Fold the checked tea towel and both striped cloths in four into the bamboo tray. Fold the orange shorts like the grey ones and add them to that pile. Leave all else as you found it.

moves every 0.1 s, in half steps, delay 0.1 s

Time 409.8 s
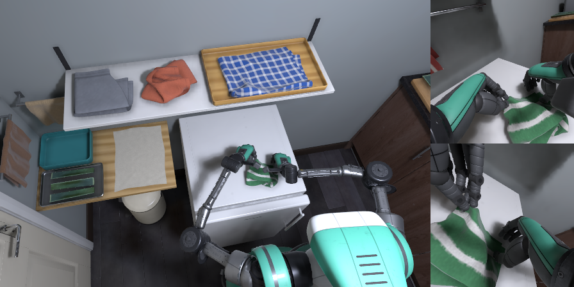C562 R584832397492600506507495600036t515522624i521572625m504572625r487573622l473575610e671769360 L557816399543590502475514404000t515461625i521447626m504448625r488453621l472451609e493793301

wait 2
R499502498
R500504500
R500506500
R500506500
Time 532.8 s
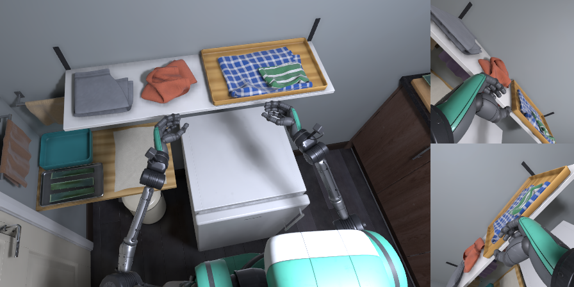C562 R554715399406504534534507594030t515525624i521569626m504570626r487570622l472572609e630765307 L479715385574505567567492426030t515476624i521430625m504431625r488430621l473428609e440742258

hold
hold
hold
hold
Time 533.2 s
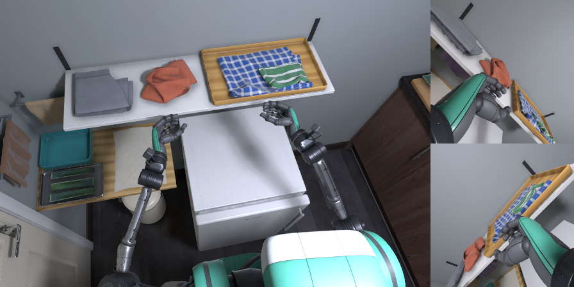C562 R553715399406504534534507594030t515525624i521569626m504570626r487570622l472572609e630765307 L478715385574505567567492426030t515476624i521430625m504431625r488430621l473428609e440742257

R497502499 L497502499
R497508499e489512496 L497508499e505516502
R500516500e482524495 L500516500e511532504
R503526501e480536496 L502524499e512544506
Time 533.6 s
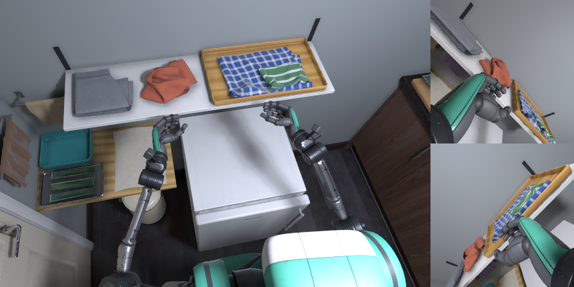C562 R553716399406504534534507594030t515525624i521569626m504570626r487570622l472572609e628768306 L478716385574505567567492426030t515476624i521430625m504431625r488430621l473428609e441745258

R501532502e481542498 L500530500e509548505
R500540500e481548498 L501540502e509554505
R500544500e484552494 L498546501e509558505
R500552500e485554492 L500552500e512562501
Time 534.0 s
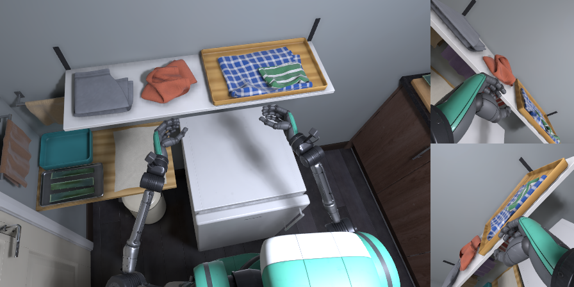C562 R553723399406505534534507594030t515525624i521569626m504570626r487570622l472572609e626775305 L478723385574505567567492426030t515476624i521430625m504431625r488430621l473428609e443753258

R500548500e486552494 L500550500e510558502
R500542500e488548499 L500542500e506554504
R500542500e489548501 L500542500e506552504
R500544500e491548500 L500544500e504552505
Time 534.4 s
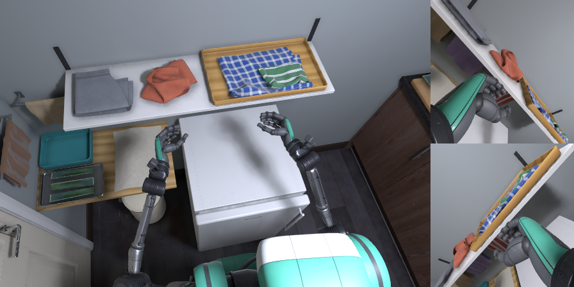C562 R553734399406504534534507594030t515525624i521569626m504570626r487570622l472572609e623786304 L478733385574505567567492426030t515476624i521430625m504431625r488430621l473428609e445765258

R500542500e490548503 L500542500e504550505
R500540500e490548503 L500540500e503550505
R500542500e490548503 L500542500e504552505
R500542500e490548503 L500542500e504552505
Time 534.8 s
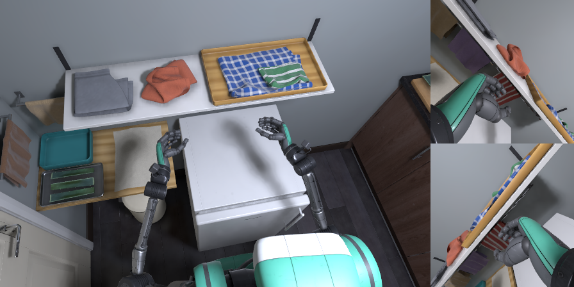C562 R553743399406504534534507594030t515525624i521569626m504570626r487570622l472572609e621796304 L478743385574505567567492426030t515476624i521430625m504431625r488430621l473428609e445776259

R500544500e492548502 L500544500e504552505
R500542500e492548502 L501542502e503550505
R500542500498500501500e491548504 L501542502497500499500e503550505
R500544500e490548503 L500542500e504552505
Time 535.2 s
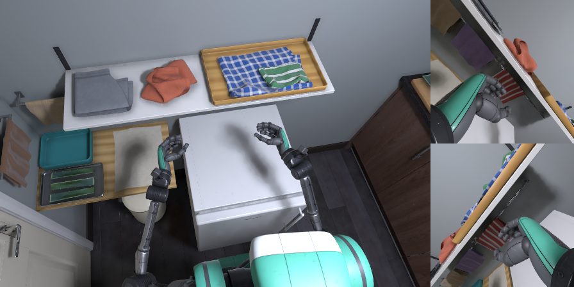C562 R553752399406505534534507594030t515525624i521569626m504570626r487570622l472572609e619806304 L478752385574505567567492426030t515476624i521430625m504431625r488430621l473428609e446787260

R500544500e492548502 L500544500500500500500e504552503
R500540500e493548503 L500542500e502550504
R500542500e491548504 L500542500e502552504
R500546500e492550502 L500546500e504554505
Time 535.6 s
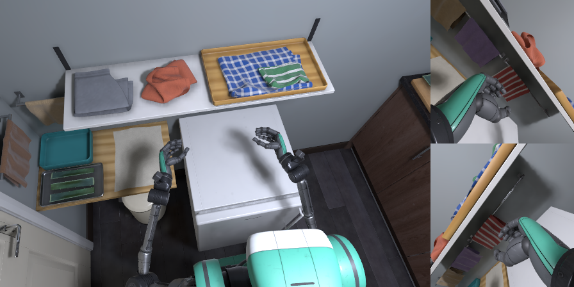C562 R553761399406504534534508594030t515525624i521569626m504570626r487570622l472572609e617817304 L478761385574505567567491426030t515476624i521430625m504431625r488430621l473428609e447798261

R500544500e491550504 L500544500e503552505
R500542500e491550504 L500542500e503552505
R500542500e491550504 L500542500e503552505
R500544500e491550504 L500542500e503554505
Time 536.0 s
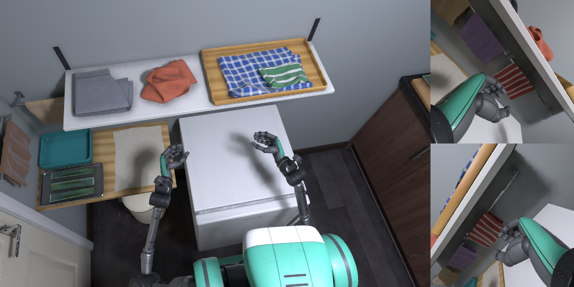C562 R553771399406504534534508594030t515525624i521569626m504570626r487570622l472572609e616827305 L478771385574505567567491426030t515476624i521430625m504431625r488430621l473428609e447809262

R500546500e491552504 L500544500e503554505
R500542500e490552507 L500542500e503556507
R500544500e487552506 L500544500e505556506
R500540500e488552508 L500542500e503556507
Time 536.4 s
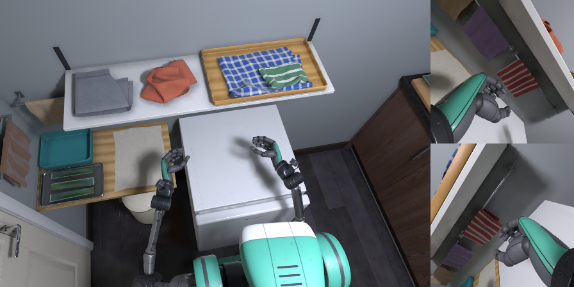C562 R553780399406505534534508594030t515525624i521569626m504570626r487570622l472572609e614838306 L478780385574505567567491426030t515476624i521430625m504431625r488430621l473428609e448821263

R500542500e488552508 L502542499e503556507
R499540498e486552509 L502538499e504556509
R501538497e485552510 L500538500e505556511
R501532497e485550516 L499530498e502556513
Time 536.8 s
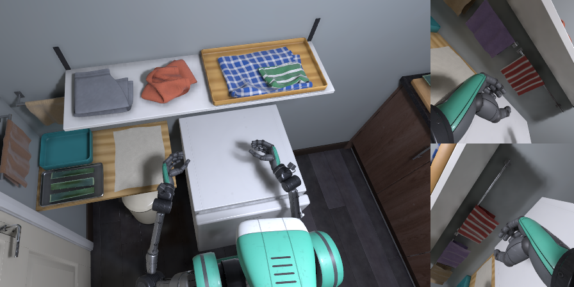C562 R553790399406504534534508594030t515525624i521569626m504570626r487570622l472572609e610852308 L478790385574505567567491426030t515476624i521430625m504431625r488430621l473428609e449835265

R502522499502500499500e485544519 L501524497e501550515
R500514500e484530512 L501514497e503536512
R501504497e488514503 L501506497502500499500e507520505
R500500496e494504496 L501498497e507508501
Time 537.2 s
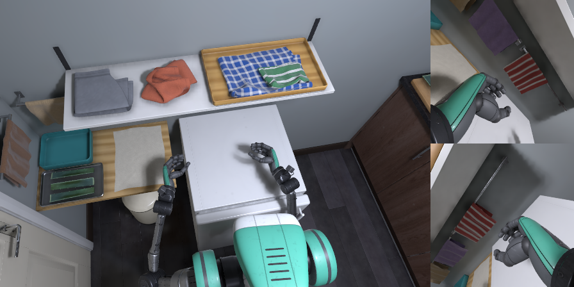C562 R553794399406505534534508594030t515525624i521569626m504570626r487570622l472572609e608858311 L478794385574505567567491426030t515476624i521430625m504431625r488430621l473428609e449843268

Le504502500
hold
hold
hold
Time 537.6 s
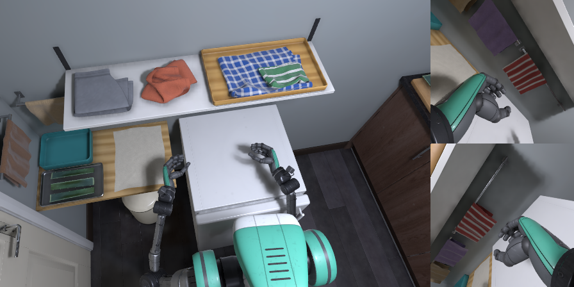C562 R553793399406505534534507594030t515525624i521569626m504570626r487570622l472572609e607859311 L478793385574504567567492426030t515476624i521430625m504431625r488430621l473428609e450843268

Re524498504
Re568492516
Re602480526
Re610470529
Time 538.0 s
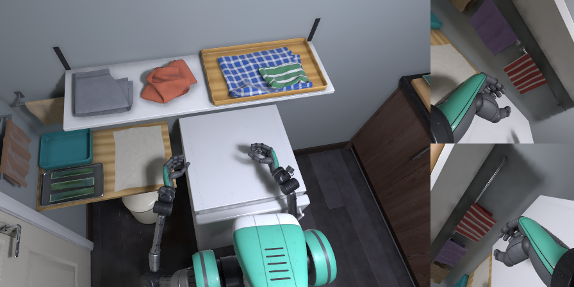C562 R553794399406505534534507594030t515525624i521569626m504570626r487570622l472572609e613858312 L478793385574504567567492426030t515476624i521430625m504431625r488430621l473428609e450843268

R500500500e607460528
Re600450527
Re594442525
Re587436524
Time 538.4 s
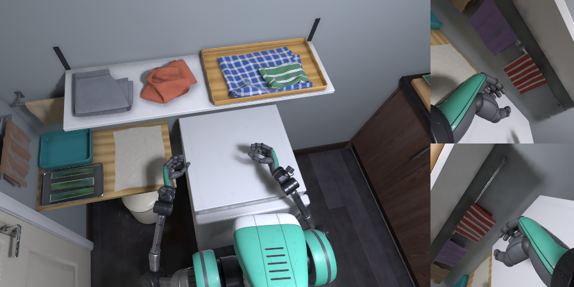C562 R553794399406505534535507594030t515525624i521569626m504570626r487570622l472572609e639847320 L478793385574504567567492426030t515476624i521430625m504431625r488430621l473428609e450843268

Re580432523
R500500500e571428523
Re563426521
Re555424518
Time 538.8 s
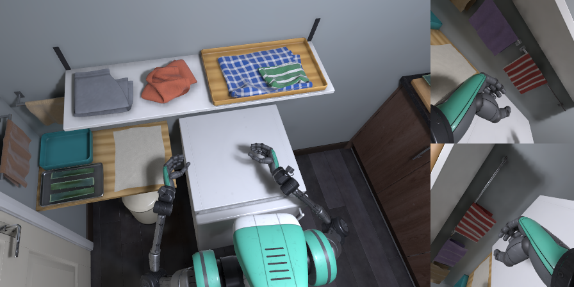C562 R553794399406505534535507594030t515525624i521569626m504570626r487570622l472572609e651836324 L478794385574504567567492426030t515476624i521430625m504431625r488430621l473428609e450843268

Re547424515
Re539426512
R500502500e532430511
Re525436510
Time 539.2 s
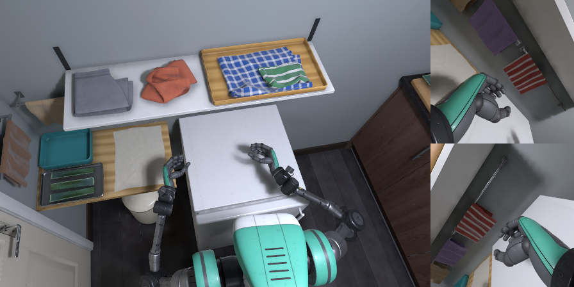C562 R553794399406505534535507594030t515525624i521569626m504570626r487570622l472572609e661820327 L478794385574504567567492426030t515476624i521430625m504431625r488430621l473428609e450843268

Re520440508
Re517444507
Re512448507
Re509454505
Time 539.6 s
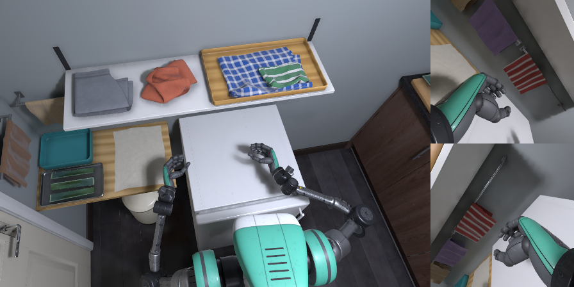C562 R553794399406504534534507594030t515525624i521569626m504570626r487570622l472572609e665807329 L478794385574504567567492426030t515476624i521430625m504431625r488430621l473428609e450843268

Re506456504
Re506460504
R500500500500500500500
R500500500
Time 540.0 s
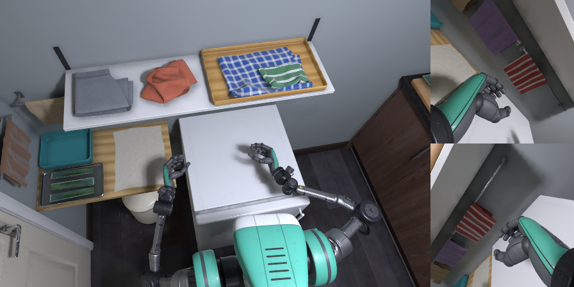C562 R553794399406505534535507594030t515525624i521569626m504570626r487570622l472572609e667798330 L478794385574504567567492426030t515476624i521430625m504431625r488430621l473428609e450844268

hold
hold
hold
hold
Le469468482
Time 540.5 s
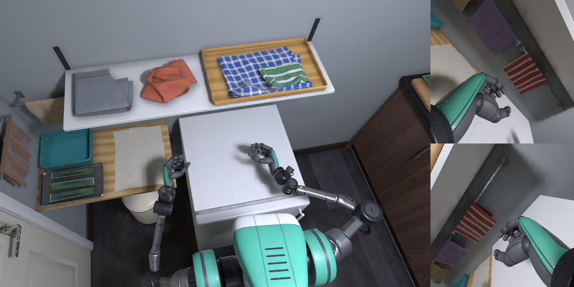C562 R553794399406504534534507594030t515525624i521569626m504570626r487570622l472572609e667798330 L478794385574504567567492426030t515476624i521430625m504431625r488430621l473428609e450844268

Le441434464
Le433416462
R499500498 Le440414469
Le448416474
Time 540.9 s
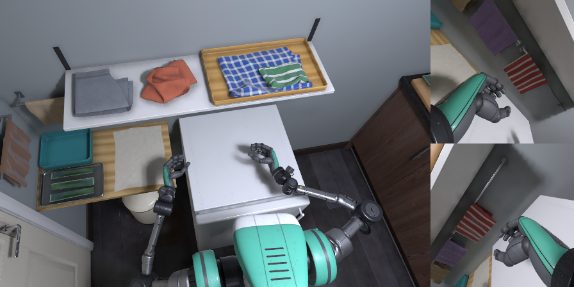C562 R553794399406504534534507594030t515525624i521569626m504570626r487570622l472572609e667797330 L478794385574504567567492426030t515476624i521430625m504431625r488430621l473428609e441833263

Le456416479
Le465420483
Le472426489
Le479432493
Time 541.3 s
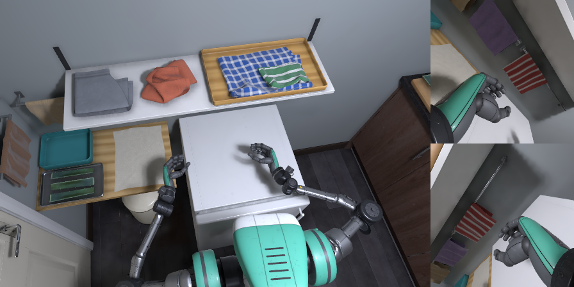C562 R553794399406504534534507594030t515525624i521569626m504570626r487570622l472572609e667797330 L478794385574504567567492426030t515476624i521430625m504431625r488430621l473428609e431815258

Le484438494
Le488446493
L499498498e491452495
Le494456501
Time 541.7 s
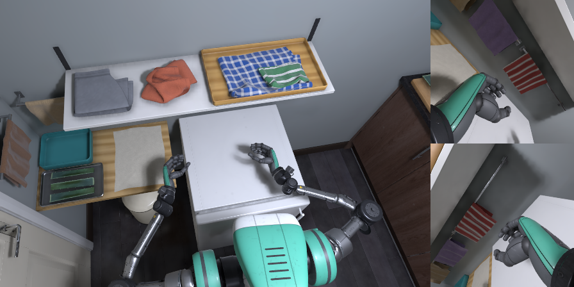C562 R553794399406504534534507594030t515525624i521569626m504570626r487570622l472572609e667797330 L478794385574504567567492426030t515476624i521430625m504431625r488430621l473428609e428802257

Le496464500
Le496472502
L499498498501500502500
Le496486502
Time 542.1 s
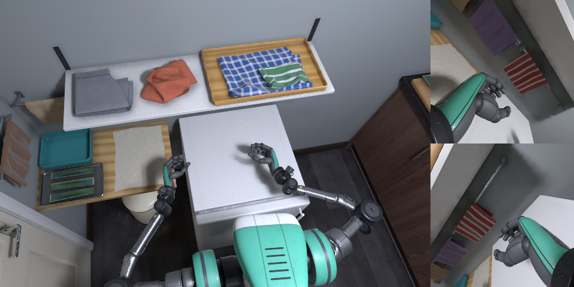C562 R553794399406504534534507594030t515525624i521569626m504570626r487570622l472572609e667797330 L478793385574504567567492426030t515476624i521430625m504431625r488430621l473428609e427794257

hold
hold
hold
hold
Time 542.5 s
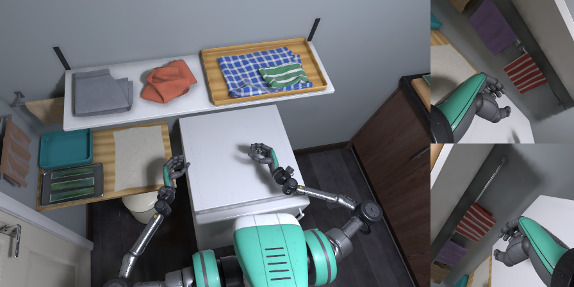C562 R553794399406505534534507594030t515525624i521569626m504570626r487570622l472572609e667798330 L478794385574505567567492426030t515476624i521430625m504431625r488430621l473428609e426793257

hold
R499500503t500498501i500501500m500501500r500501500l500501500 L499500503t500501500m500499500r500499500l500499500
R498500505 L496500506
R498500510t500499500 L495500509
R496500511 L494500510
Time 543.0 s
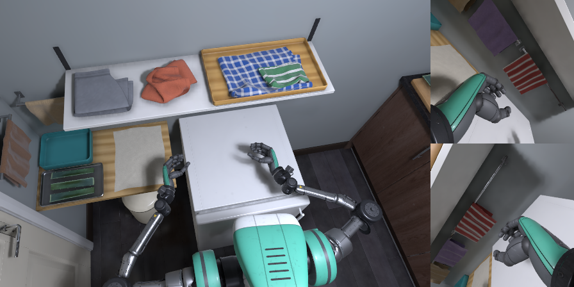C562 R553794400406505534534507594032t515523625i521570626m504571626r487571622l472573609e667798330 L478794385574505567567492426031t515476624i521430625m504430625r488429621l473427609e426792257

R496500511 L495498509502500499500
R498500510503500501500 L495498509e500498509
R498500510 L494500510e500496504
R498502510e495512503 L494502510e500494504
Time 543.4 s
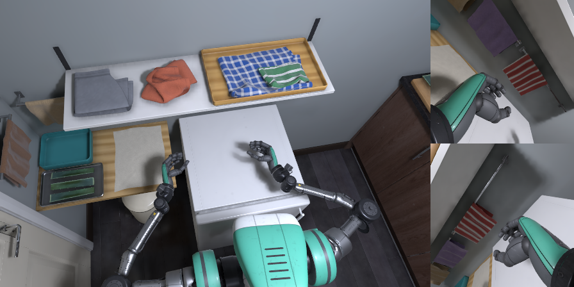C562 R552794402406504534534506594032t515523624i521570626m504571626r487571622l472573609e666799332 L476794387575504567567493426031t515477624i521430625m504430625r488429621l473427609e426791259

R496498511e494512501 L495498509e501488502
R497500508 L498498510
R498500510 L499500512503500501500e500482500
R497500512 L495500513e500476504
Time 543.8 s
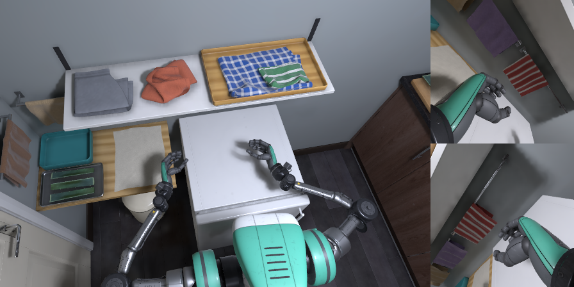C562 R551795404406504534534506594032t515523624i521570626m504571626r487571622l472573609e665801333 L475794389575504567567493426031t515477624i521430625m504430625r488429621l473427609e426790261

R496494511503500501500 L496498511e501476506
R496504506e491510500 L495504509e502488508
R496502511e492514502 L494504512e501494511
R497502512e492510502 L493504512e501494511
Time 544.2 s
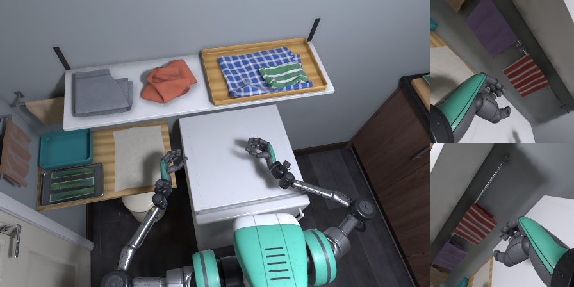C562 R551795406406503534534506594032t515523624i521570626m504571626r487571622l472573609e664802334 L475794392575505566566493425031t515477624i521430625m504430625r488429621l473427609e426789263

R497502512 L494502512505500497500
R496500511e494514505 L496498511e500496509
R496502511500500500500e491502500 L494504512e503482510
R496488511 L495486509
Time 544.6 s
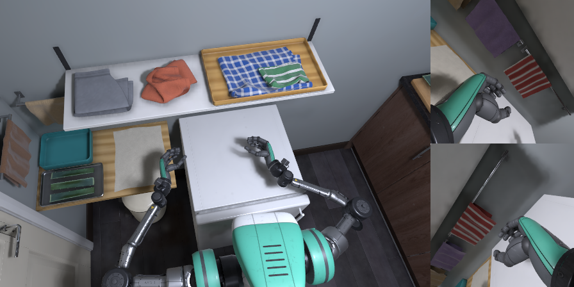C562 R550795409406503534534506594032t515523624i521570626m504571626r487571622l472573609e662806336 L474794395575504566566493425031t515477624i521430625m504430625r488429621l473427609e426792265

R497506508e492514502 L496506506e501496511
R495506513500500500500e491504495 L495508513502498499500e503480510
R497490512 L494490512
R497506508e490520503 L496506506e502498508
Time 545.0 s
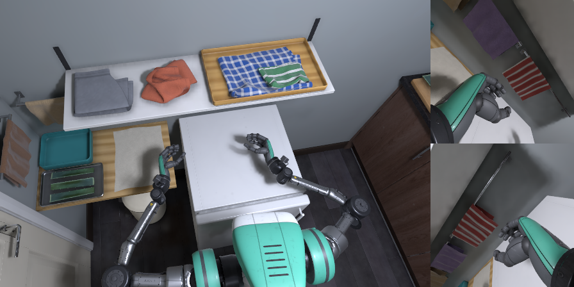C562 R549795412406503534534505594032t515523624i521570626m504571626r487571622l472573609e661806337 L472793397575504566566494425031t515477624i521430625m504430625r488429621l473427609e426791267

R496506511500500500500e488508497 L496508511502500499500e503480510
R496490511e489486492 L497488512e504460509
R497504508 L496506506
R496504511e488520503 L495506509e502502508
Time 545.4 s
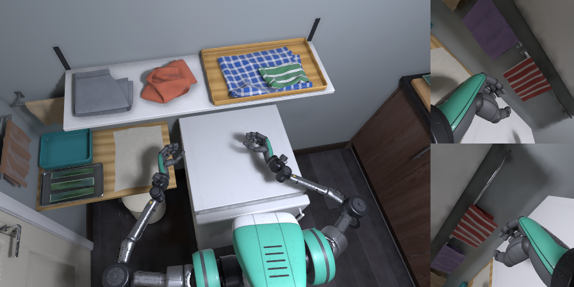C562 R548795413406503534534504594032t515523624i521570626m504571626r487571622l472573609e659807338 L472793399575504566566494425031t515477624i521430625m504430625r488429621l473427609e426790269

R496506515500502500500e488508497 L494510514e503480510
R496488511 L495486513506500499500
R498504505502500499500e488500494 L498504505
R496508511e489514501 L496512511e503492510
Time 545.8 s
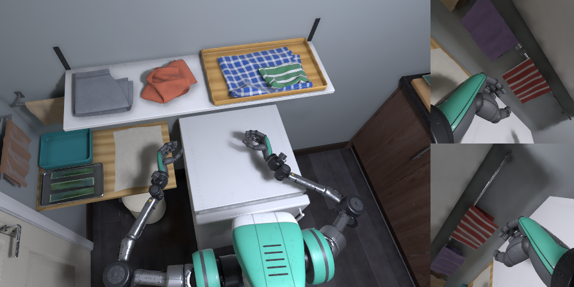C562 R548796415406502534535504594032t515523624i521570626m504571626r487571622l472573609e658810340 L471794401575503566566495425031t515477624i521430625m504430625r488429621l473427609e425792271

R496490515503500501500e484498490 L495492513504500500500e505462506
R497502508e484500490 L497498508e504462509
R497504508e485498492 L497506508e504470509
R494502512e486502494 L494506512e504472509
